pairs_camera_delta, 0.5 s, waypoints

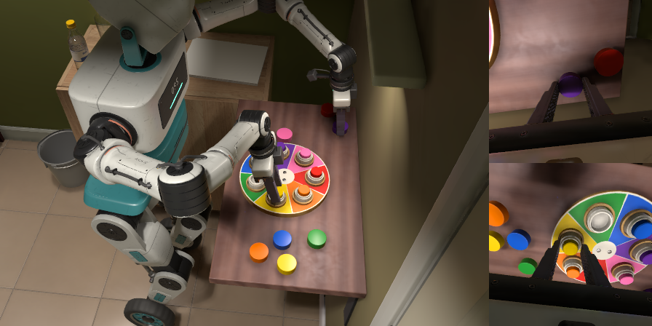R 85 74 1285, 25 64 73, 11 -76 64, 42. L 301 -119 1496, 13 64 76, 11 -77 63, 48. Base. Camera 1094, 0 -64 -77

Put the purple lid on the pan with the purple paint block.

R: position x=+4 y=+5 z=-49 rotation rx=+1.3 ry=+2.1 rz=+7.7 grip=+24 | L: position x=-41 y=-5 z=-43 grip=-9
